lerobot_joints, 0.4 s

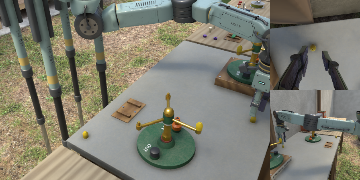R joints -42 101 96 61 -102 -90 -19, 865 126 61, 0 -1 -100, 0 -100 1, 34. Torso joints 617. Base. Camera 993 -635 612, -53 62 -58, 76 65 0
{"j1.pos": -42.0, "j2.pos": 100.6, "j3.pos": 95.6, "j4.pos": 61.3, "j5.pos": -102.4, "j6.pos": -90.2, "j7.pos": -18.9, "grip.pos": 28, "t1.pos": 617.5, "forward.pos": 0.0, "left.pos": 0.0, "turn_left.pos": 0.0}

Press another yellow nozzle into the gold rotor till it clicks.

{"j1.pos": -41.9, "j2.pos": 100.8, "j3.pos": 97.5, "j4.pos": 60.8, "j5.pos": -103.2, "j6.pos": -88.6, "j7.pos": -18.1, "grip.pos": 28, "t1.pos": 616.8, "forward.pos": -0.1, "left.pos": -0.1, "turn_left.pos": 0.0}
